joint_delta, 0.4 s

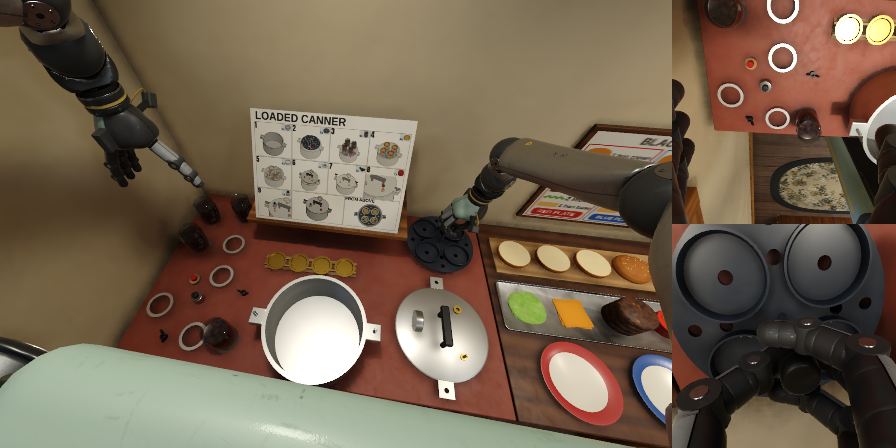R joints 88 25 -125 54 -54 25 37, 660 -268 921, 0 15 -99, 0 99 15, 6, tips 0 -6 143, 23 -6 134, 0 18 145, -23 -6 134. L joints -17 136 10 111 -60 35 -138, 462 425 1223, 0 0 -100, 0 -100 0, 126, tips 0 76 145, 23 -74 147, 0 -74 147, -23 -74 147. Torso joints 869. Base. Camera 131 13 1587, 59 10 -80, 16 -99 0

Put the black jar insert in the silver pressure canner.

R572589520675466444545494t500510495i500500500m500489496r500500500 L497497499503503493502500 T505 B500500500
